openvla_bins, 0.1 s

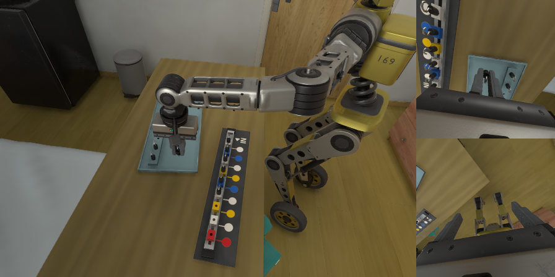R 283 -517 952, -1 68 73, 59 -59 56, 110. L -86 35 718, -1 69 73, -99 -9 6, 12. Base. Camera 641, 1 -68 -73

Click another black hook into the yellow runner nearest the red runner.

128 128 128 128 128 128 255 139 139 118 128 129 130 0 128 128 128
